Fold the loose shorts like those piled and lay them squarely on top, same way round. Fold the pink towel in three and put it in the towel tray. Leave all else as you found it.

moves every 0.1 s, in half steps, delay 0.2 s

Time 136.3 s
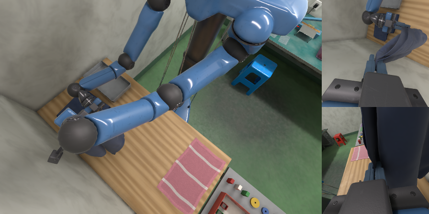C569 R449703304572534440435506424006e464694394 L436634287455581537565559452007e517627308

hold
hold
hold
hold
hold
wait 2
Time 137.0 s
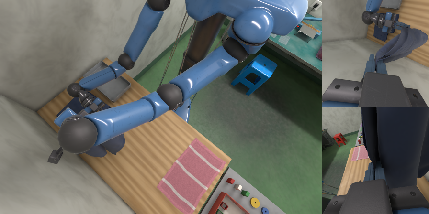C569 R449703304572534440435506424006e464694394 L436634287455581537565559452007e517627308

hold
hold
hold
hold
hold
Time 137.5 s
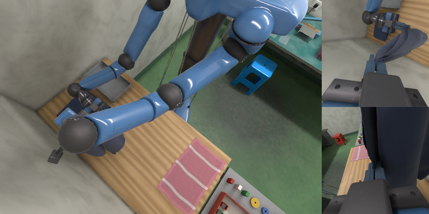C569 R449703304572534440435506424006e464694394 L436634287455581537565559452007e517627308

hold
hold
R500498503498502501500 L502498499500498500500
R498498504500502503500 L503498497
R495496504501502504500 L507500496500494500500
R494494505501502507500 L510500494500492500500
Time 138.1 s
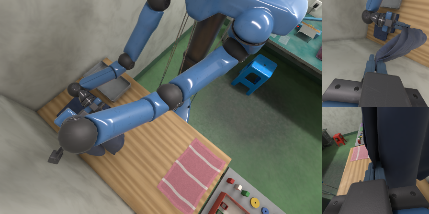C569 R449703304572534439434505425006e465694394 L436635286454581537565559452007e517627308

R490494506501502510500 L512502489500490503500
R488494508501504510500 L512502487500488503500
R484490509502504511500 L515504484500484503500
R482488510502506514500 L518504481500482503500
R481484509502506517500 L520506480500480503500
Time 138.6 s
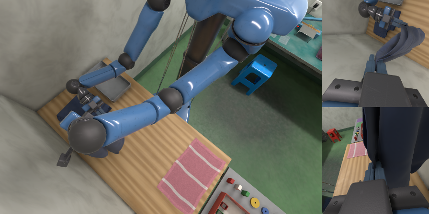C569 R446702306567540438432501427006e465694395 L438635283450580532569559458007e518633307

R481486509503506519500 L523506480500478503500
R481484509503506519500 L523506480500478503500
R481482509502506517500 L521506479500478503500
R483480507500506518500 L520506477500478503500
R483480505502506520500 L521506479500478503500
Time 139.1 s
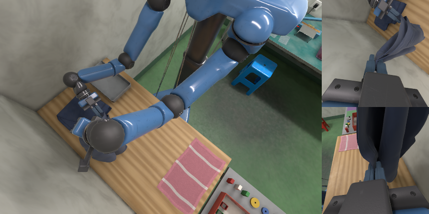C569 R441698308556552436429491430006e464695396 L444638278442579521574561472007e522644305

R484480503503506519500 L521506479500478503500
R484480503502506517500 L521504479498478504500
R484480503502506517500 L523504477498478504500
R486478502502506517500 L524506479500480503500
R486476499502506520500 L524504479500478503500
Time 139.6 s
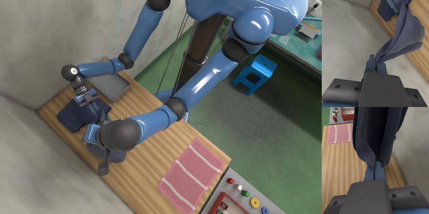C569 R436693309542562434427480434006e464694395 L449640271437577507576564488007e526652304

R486476499502506520500 L523504480500478503500
R487476498502506517500 L521504479498478504500
R490476498502506517500 L523506477498478504500
R490474498503506519500 L524504479500478503500
R490474495503506519500 L524504479500478503500
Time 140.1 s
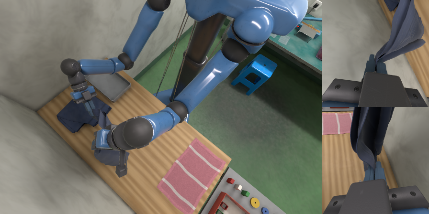C569 R432687308527569433428468438006e463692393 L455642265434575493575566503007e529659304

R490474495502506520500 L524504479500480503500
R492472494502506520500 L523504480500480503500
R492470494502508520500 L523502480498480504500
R491470492502508520500 L525504480498480504500
R492468491502506520500 L527504482500480503500
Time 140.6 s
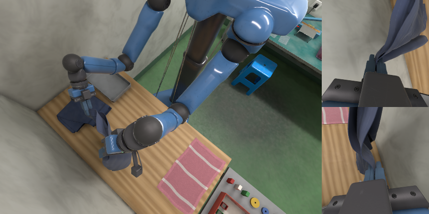C569 R429680307510574434432457441006e464690389 L461643259435573480571568517007e532664305

R494466490502506520500 L525502480500480503500
R495466488503508521500 L525504480500480503500
R495466488503508521500 L525504483500480503500
R495464486502506520500 L528502483498480504500
R495462486502506520500 L528504483498480504500
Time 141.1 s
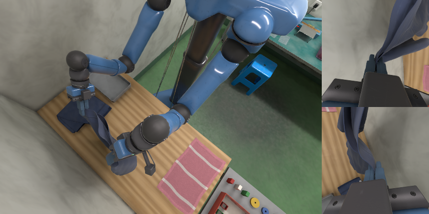C569 R427671304491576435437445445006e465687384 L468645253438571467564570530007e535669305

R497460484502506520500 L527504485500480503500
R497460484502508520500 L527502485500480503500
R498460483503508521500 L528504483498480501500
R498458483503506521500 L528504483498480501500
R500460482502506520500 L527502485498482504500
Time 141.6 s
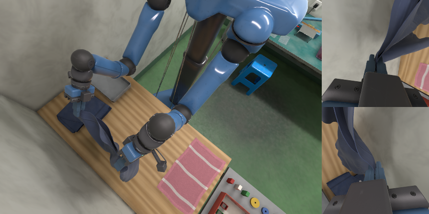C569 R425661299473574438445435447006e468682377 L475646249443569455555572541007e537673306

R500462482500506518500 L525500486498482504500
R500466484500506516500 L522500489500484503500
R501470486501504513500 L519500491500488503500
R501476489502504511500 L515502492500490500500
R501480492501504510500 L512500495500492500500
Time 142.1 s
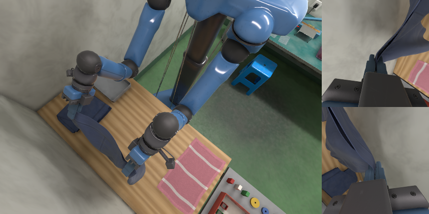C569 R425651294458569442453428449006e472677370 L482647244449567446546574549007e539676307

R502486496 L506498498498494501500
R502492499500500503500 L504498499
L503498500500498500500
hold
hold
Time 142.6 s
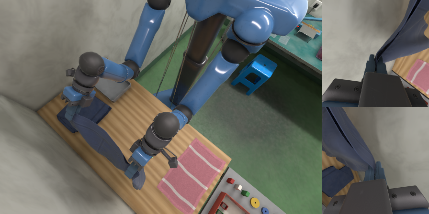C569 R425648292453567443457426449006e473674367 L484647243452566443543575551007e539677308

hold
hold
hold
hold
hold
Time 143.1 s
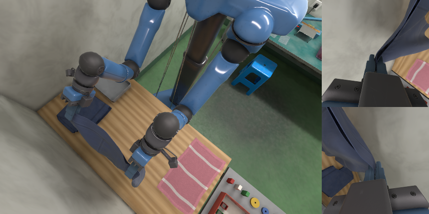C569 R425648292453567443457426449006e473674367 L484647243453567443543574551007e539677308

hold
hold
hold
hold
hold
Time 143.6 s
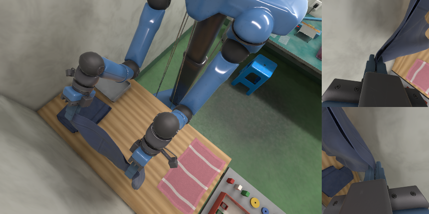C569 R425648292453567443457426449006e473674367 L484647243452567443543574551007e539677308

hold
hold
hold
hold
hold
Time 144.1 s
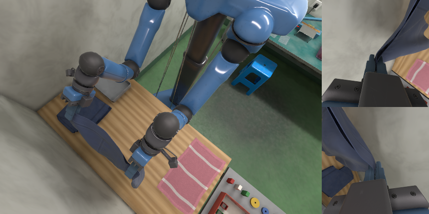C569 R425648292453567443457426449006e473674367 L484647243452567443543574551007e539677308

hold
hold
hold
hold
hold
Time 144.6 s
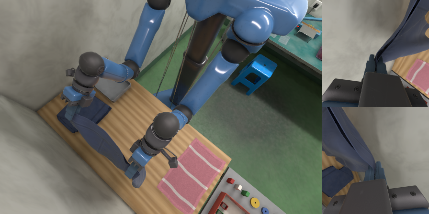C569 R425648292453567443457426449006e473674367 L484647243452567443543574551007e539677308

hold
hold
hold
hold
hold
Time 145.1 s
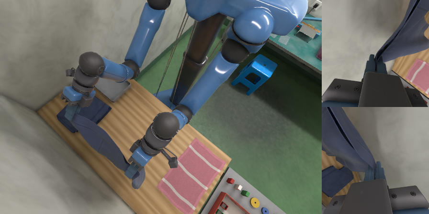C569 R425648292453567443457426449006e473674367 L484647243452567443543574551007e539677308

hold
hold
hold
hold
hold
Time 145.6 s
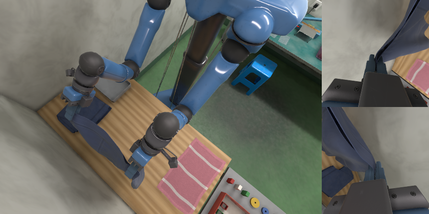C569 R425648292453567443457426449006e473674367 L484647243452567443543574551007e539677308

hold
hold
hold
hold
hold
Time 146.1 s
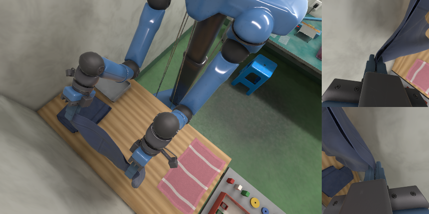C569 R425648292453567443457426449006e473674367 L484647243452567443543574551007e539677308

hold
hold
hold
hold
hold
hold
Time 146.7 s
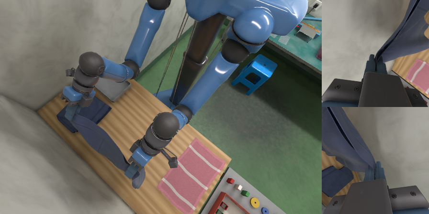C569 R425648292453567443457426449006e473674367 L484647243452567443543574551007e539677308

hold
R497498497498500501500 L499500498
R493498492 L496500493
R487498488498500501500 L492500485498500501500
R481502482498500501500 L487500476
R476504473497500503500 L481504469497500503500
R472508468497500503500 L478508463497500503500
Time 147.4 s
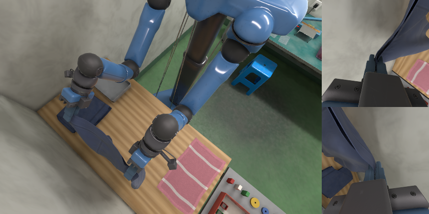C569 R424648291452566443457425449006e473674366 L483648241452566443543575551007e539676307

R468514467495500504500 L476514460497500503500
R468518467495500504500 L476516460495500504500
R470520468495500504500 L477520462495500504500
R472522471495500504500 L478524466495500504500
R478528474 L481528472
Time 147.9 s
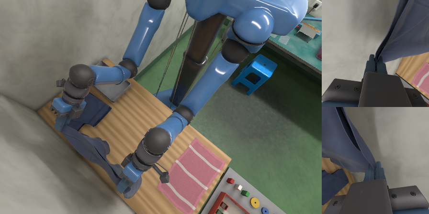C569 R416652282451564441459423451006e471671366 L477651231451564441541577549007e539674305

R480534477 L482532476
R482542479 L483540478
R483550480502500499500 L484550479500500500500
R487554485 L486556483502500499500
R489558488502500499500 L489560488503500497500
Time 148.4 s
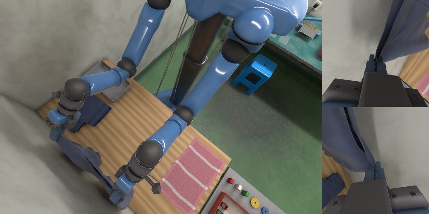C569 R409661274450562440460422452006e470671366 L471660222450562440540578548007e540674305

R497560497502500499500 L497560497
R507560508503500497500 L505560506502500499500
R518562521503500497500 L517560520503500497500
R528560532503500497500 L529558533505498496500
R537560545505500496500 L540560545505498496500
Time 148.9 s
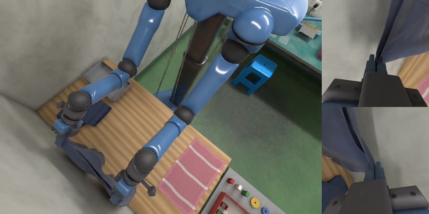C569 R407678272451565442458424450006e471675369 L469677220451565441542576549007e542679308

R545560554505500496500 L545562554503500497500
R549562559505500496500 L547562557505500496500
R550562560505500496500 L549562559505500496500
R547562557505500496500 L547562557505500496500
R545562554505500496500 L545562554505500496500
